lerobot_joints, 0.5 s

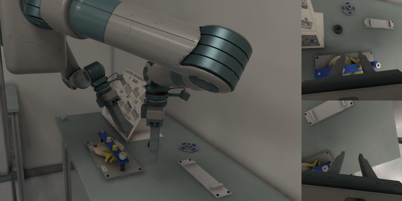R joints 72 59 -108 140 57 -77 -64, 353 -270 161, 0 0 -100, -49 -87 -1, 52. L joints 25 32 -77 139 11 -92 -88, 365 40 123, 40 -28 -88, 5 -95 32, 48. Torso joints 935. Base. Camera -20 -1011 592, 41 86 -30, 91 -42 4
{"right_j1.pos": 72.0, "right_j2.pos": 59.2, "right_j3.pos": -107.9, "right_j4.pos": 140.2, "right_j5.pos": 57.4, "right_j6.pos": -76.6, "right_j7.pos": -64.1, "right_grip.pos": 40, "left_j1.pos": 25.3, "left_j2.pos": 31.6, "left_j3.pos": -76.5, "left_j4.pos": 139.3, "left_j5.pos": 10.7, "left_j6.pos": -92.5, "left_j7.pos": -88.1, "left_grip.pos": 37, "t1.pos": 934.8, "forward.pos": 0.0, "left.pos": 0.0, "turn_left.pos": 0.0}

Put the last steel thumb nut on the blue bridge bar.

{"right_j1.pos": 72.0, "right_j2.pos": 59.2, "right_j3.pos": -107.9, "right_j4.pos": 140.2, "right_j5.pos": 57.4, "right_j6.pos": -76.6, "right_j7.pos": -64.1, "right_grip.pos": 40, "left_j1.pos": 11.3, "left_j2.pos": 38.8, "left_j3.pos": -52.6, "left_j4.pos": 141.4, "left_j5.pos": 15.6, "left_j6.pos": -97.7, "left_j7.pos": -49.7, "left_grip.pos": 37, "t1.pos": 935.1, "forward.pos": -0.1, "left.pos": -0.1, "turn_left.pos": 0.0}
